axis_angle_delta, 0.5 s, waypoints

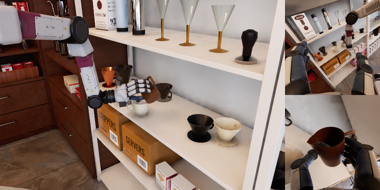R 522 -577 143, 25 -96 10, -60 -8 80, 59, tips 0 -43 145, 23 33 147, 0 34 147, -23 36 146. L 460 119 404, 30 -95 -8, -88 -24 -41, 126, tips 0 76 145, 23 -74 147, 0 -74 147, -23 -74 147. Camera -433 -729 535, 91 17 -39, 17 -99 -2

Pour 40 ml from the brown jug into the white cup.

right position: 0.1 0.1 0.6; rotation: -0.69 0.72 -0.01 7.7; gripper: 4.5; thumb: 0.0 2.6 -0.5; index: 0.0 -1.3 -0.2; middle: 0.0 -1.4 -0.2; ring: 0.0 -1.3 -0.2
left position: 0.0 0.0 0.0
